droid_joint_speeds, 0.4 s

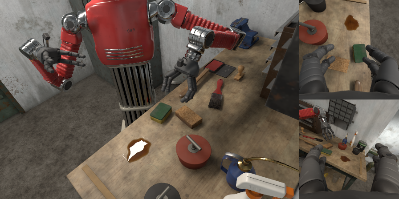R joints 17 26 21 143 89 -76 54, 400 -170 298, 53 85 -7, 80 -46 39, 126, tips 18 -74 147, 18 74 147, -18 74 147, -18 -74 147. L joints 36 64 -20 128 -99 76 -83, 472 244 148, 43 -47 -77, -67 -74 8, 79, tips 18 49 147, 18 -46 147, -18 -46 147, -18 46 147. Torso joints 452. Camera 1069 201 685, -73 -8 -68, 0 99 -12

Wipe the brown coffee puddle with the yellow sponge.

[0.00, 0.00, 0.00, 0.00, 0.00, 0.00, 0.00, 0.00, 0.000, 0.000, 0.000, 0.000, 0.000, 0.000, 0.000, 0.000, 0.000, 0.000, 0.000, 0.000, 0.44, -0.42, -0.60, 0.17, -0.40, 0.78, 0.70, 0.34, 0.000, 0.014, -0.002, 0.000, -0.016, 0.000, 0.000, -0.016, 0.000, 0.000, 0.016, 0.000, 0.000]
